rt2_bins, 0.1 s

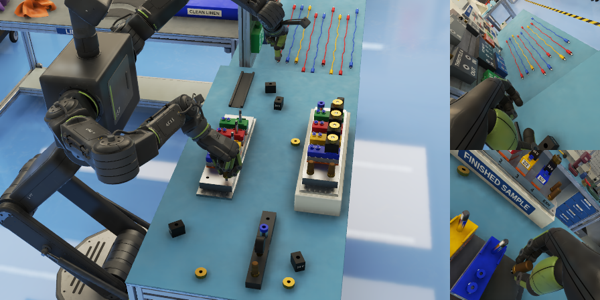R 434 -146 63, 2 -3 -100, 100 -1 2, 9, tips 16 34 125, 24 59 125, 7 59 126, -10 43 56, -22 41 51. L 508 388 131, 0 3 -100, -3 -100 -3, 24, tips 17 -20 106, 16 -74 107, 7 -44 74, -10 -40 66, -21 -39 60. Base. Camera 722 -1368 1122, -18 77 -62, 98 21 -3

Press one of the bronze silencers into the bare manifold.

0 128 128 127 128 128 128 255 128 128 128 128 128 128 128 128 128 128 128 128 128 128 128 128 128 128 128 128 128 191 128 128 128 128 128 128 128 128 128 128 128 128 128 128 128 128 128 128
